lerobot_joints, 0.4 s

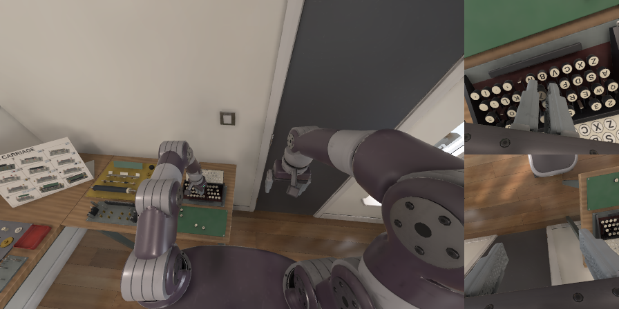R joints -11 -6 9 123 0 55 11, 322 -139 442, 0 0 -100, 0 100 0, 94. L joints 6 63 20 76 0 21 -36, 488 236 69, -1 0 -100, 49 87 -1, 14. Torso joints 864. Base. Camera 22 8 931, 67 6 -74, 9 -100 0
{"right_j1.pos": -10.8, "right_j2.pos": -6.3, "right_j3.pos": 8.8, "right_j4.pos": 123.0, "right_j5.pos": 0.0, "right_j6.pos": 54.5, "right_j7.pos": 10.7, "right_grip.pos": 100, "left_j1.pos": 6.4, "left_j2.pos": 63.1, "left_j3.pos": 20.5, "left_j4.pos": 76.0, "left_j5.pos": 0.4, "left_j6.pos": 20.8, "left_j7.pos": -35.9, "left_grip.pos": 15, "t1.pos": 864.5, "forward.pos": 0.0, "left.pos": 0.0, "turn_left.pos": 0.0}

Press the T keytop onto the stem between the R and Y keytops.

{"right_j1.pos": -10.8, "right_j2.pos": -6.3, "right_j3.pos": 8.8, "right_j4.pos": 123.0, "right_j5.pos": 0.0, "right_j6.pos": 54.5, "right_j7.pos": 10.8, "right_grip.pos": 100, "left_j1.pos": 8.2, "left_j2.pos": 67.8, "left_j3.pos": 17.3, "left_j4.pos": 69.2, "left_j5.pos": 0.5, "left_j6.pos": 25.8, "left_j7.pos": -10.1, "left_grip.pos": 11, "t1.pos": 864.5, "forward.pos": 0.0, "left.pos": 0.0, "turn_left.pos": 0.0}
